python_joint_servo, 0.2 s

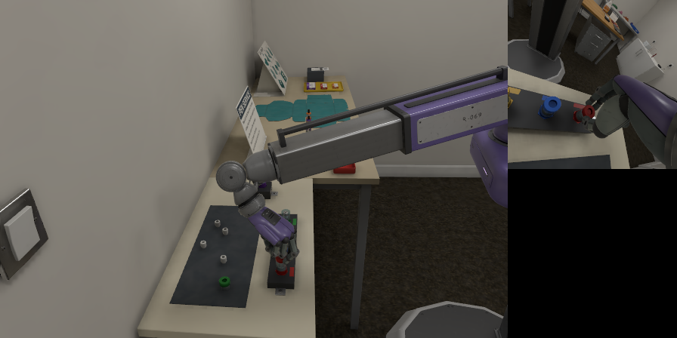R joints -26 80 268 24 -109 -139, 602 335 66, 0 0 -100, -97 22 0, 20, tips 14 29 121, 23 64 122, 6 64 122, -8 29 71, -16 30 61. Torso joints 697. Base. Camera 423 1030 671, 28 -84 -46, -96 -29 -6
arm.servo_j([-0.454, 1.400, 0.268, 0.412, -1.903, -2.428])
arm.gripper.move(0.020)
arm.move_thumb(0.014, 0.029, 0.121)
arm.move_index(0.023, 0.064, 0.122)
arm.move_middle(0.006, 0.064, 0.122)
arm.move_ring(-0.008, 0.029, 0.071)
arm.move_little(-0.016, 0.030, 0.061)
torso.move(0.697)
base.move(0.000, 0.000, 0.000)

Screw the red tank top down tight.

arm.servo_j([-0.401, 1.390, 0.233, 0.570, -1.700, -2.072])
arm.gripper.move(0.005)
arm.move_thumb(0.016, 0.042, 0.118)
arm.move_index(0.022, 0.057, 0.121)
arm.move_middle(0.006, 0.058, 0.120)
arm.move_ring(-0.008, 0.028, 0.067)
arm.move_little(-0.016, 0.030, 0.060)
